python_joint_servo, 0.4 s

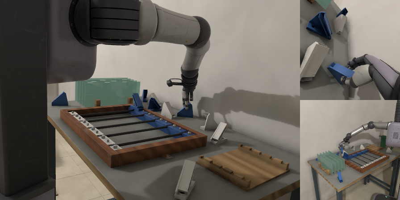R joints 93 16 51 55 -80 -26 12, 677 -70 847, 6 -12 -99, 88 48 0, 22, tips 13 21 104, 20 56 106, 5 56 106, -8 34 55. Torso joints 783. Base. Camera -356 -530 1113, 82 52 -22, 55 -83 7
arm.servo_j([1.625, 0.283, 0.883, 0.952, -1.392, -0.445, 0.208])
arm.gripper.move(0.022)
arm.move_thumb(0.013, 0.021, 0.104)
arm.move_index(0.020, 0.056, 0.106)
arm.move_middle(0.005, 0.056, 0.106)
arm.move_ring(-0.008, 0.034, 0.055)
torso.move(0.783)
base.move(0.000, 0.000, 0.000)

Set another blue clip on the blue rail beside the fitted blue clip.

arm.servo_j([1.658, 0.295, 0.881, 0.982, -1.388, -0.460, 0.215])
arm.gripper.move(0.005)
arm.move_thumb(0.014, 0.032, 0.102)
arm.move_index(0.019, 0.050, 0.104)
arm.move_middle(0.005, 0.050, 0.104)
arm.move_ring(-0.008, 0.034, 0.052)
base.move(0.000, 0.000, 0.001)
